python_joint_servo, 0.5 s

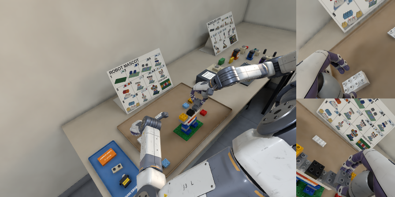R joints 31 36 -65 126 9 -90 68, 429 -91 175, 0 -1 -100, 100 4 0, 26, tips 15 26 124, 24 67 126, 7 67 125, -10 43 56, -22 41 51. L joints 26 39 -54 92 15 -53 52, 548 211 51, 1 0 -100, -100 4 -1, 48, tips 15 -15 124, 23 -78 125, 6 -79 125, -10 -40 66, -22 -39 59. Torso joints 806. Base. Camera 114 481 784, 58 -45 -68, -66 -74 -8
right.servo_j([0.542, 0.621, -1.137, 2.196, 0.156, -1.566, 1.185])
right.gripper.move(0.026)
right.move_thumb(0.015, 0.026, 0.124)
right.move_index(0.024, 0.067, 0.126)
right.move_middle(0.007, 0.067, 0.125)
right.move_ring(-0.010, 0.043, 0.056)
right.move_little(-0.022, 0.041, 0.051)
left.servo_j([0.458, 0.684, -0.950, 1.613, 0.270, -0.931, 0.900])
left.gripper.move(0.048)
left.move_thumb(0.015, -0.015, 0.124)
left.move_index(0.023, -0.078, 0.125)
left.move_middle(0.006, -0.079, 0.125)
left.move_ring(-0.010, -0.040, 0.066)
left.move_little(-0.022, -0.039, 0.059)
torso.move(0.806)
base.move(0.000, 0.000, 0.000)

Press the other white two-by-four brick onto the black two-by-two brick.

right.servo_j([0.516, 0.623, -1.142, 2.191, 0.114, -1.550, 1.217])
right.gripper.move(0.011)
right.move_thumb(0.019, 0.055, 0.114)
right.move_index(0.022, 0.051, 0.120)
right.move_middle(0.006, 0.053, 0.119)
right.move_little(-0.021, 0.042, 0.051)
left.servo_j([0.457, 0.684, -0.950, 1.613, 0.269, -0.931, 0.901])
left.move_little(-0.021, -0.039, 0.058)
